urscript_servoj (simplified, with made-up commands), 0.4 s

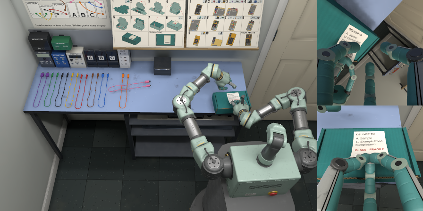R joints 93 17 -114 125 64 -119 -82, 548 -46 886, 87 -1 -50, -26 -86 -43, 0, tips 0 -7 146, 6 3 146, -7 4 146. L joints 91 21 -84 71 -94 73 10, 635 -9 955, 15 -59 -79, 94 -16 30, 40, tips 0 28 147, 24 -14 147, -24 -14 146. Torso joints 282. Base. Camera -507 485 2421, 57 -3 -82, -6 -100 -1
right: servoj([1.6156, 0.2922, -1.9941, 2.1785, 1.1092, -2.0733, -1.4254])
right: rq_move(255)
right: set_thumb([0.000, -0.007, 0.146])
right: set_index([0.006, 0.003, 0.146])
right: set_middle([-0.007, 0.004, 0.146])
left: servoj([1.5904, 0.3718, -1.4745, 1.2383, -1.6377, 1.2746, 0.1827])
left: rq_move(183)
left: set_thumb([0.000, 0.028, 0.147])
left: set_index([0.024, -0.014, 0.147])
left: set_middle([-0.024, -0.014, 0.146])
set_torso([0.282])
set_base([0.000, 0.000, 0.0000])

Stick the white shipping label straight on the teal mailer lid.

right: servoj([1.6146, 0.2915, -1.9949, 2.1777, 1.1076, -2.0735, -1.4254])
right: rq_move(254)
right: set_thumb([0.000, -0.001, 0.144])
right: set_index([-0.001, 0.000, 0.142])
right: set_middle([0.001, 0.000, 0.142])
left: servoj([1.5419, 0.2550, -1.4898, 1.1843, -1.6812, 1.1949, 0.2622])
left: rq_move(182)
left: set_index([0.025, -0.014, 0.147])
left: set_middle([-0.024, -0.015, 0.147])
set_base([0.000, 0.000, -0.0002])
